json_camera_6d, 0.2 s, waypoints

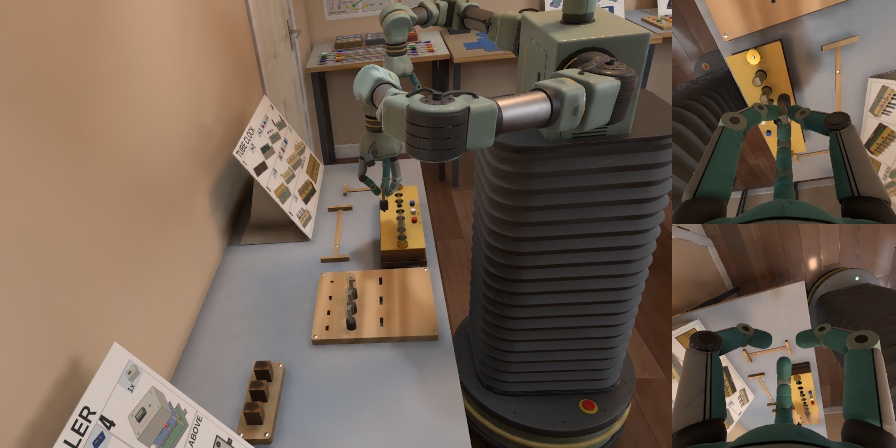R 191 -363 1504, 11 83 54, 66 34 -67, 30, tips 0 -23 132, 20 11 133, -20 11 133. L 108 -81 1142, 11 84 54, -97 20 -11, 11, tips 0 13 146, 12 -7 146, -12 -7 146. Base. Camera 732, -11 -83 -54
{"right": {"position": [0.191, -0.363, 1.504], "rotation": [0.740, -0.435, 0.513, 0.663, 0.343, -0.665], "gripper": 0.030, "thumb": [0.000, -0.023, 0.132], "index": [0.020, 0.011, 0.133], "middle": [-0.020, 0.011, 0.133]}, "left": {"position": [0.108, -0.081, 1.142], "rotation": [0.198, 0.513, -0.835, -0.974, 0.197, -0.110], "gripper": 0.011, "thumb": [0.000, 0.013, 0.146], "index": [0.012, -0.007, 0.146], "middle": [-0.012, -0.007, 0.146]}, "base": [0.000, 0.000, 0.000]}

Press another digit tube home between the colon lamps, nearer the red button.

{"right": {"position": [0.191, -0.363, 1.504], "rotation": [0.740, -0.435, 0.513, 0.663, 0.344, -0.665], "gripper": 0.030, "thumb": [0.000, -0.023, 0.132], "index": [0.020, 0.011, 0.133], "middle": [-0.019, 0.012, 0.133]}, "left": {"position": [0.143, -0.098, 1.184], "rotation": [0.197, 0.515, -0.834, -0.974, 0.201, -0.106], "gripper": 0.010, "thumb": [0.000, -0.006, 0.135], "index": [-0.014, 0.008, 0.127], "middle": [0.014, 0.008, 0.127]}, "base": [0.000, 0.000, 0.000]}
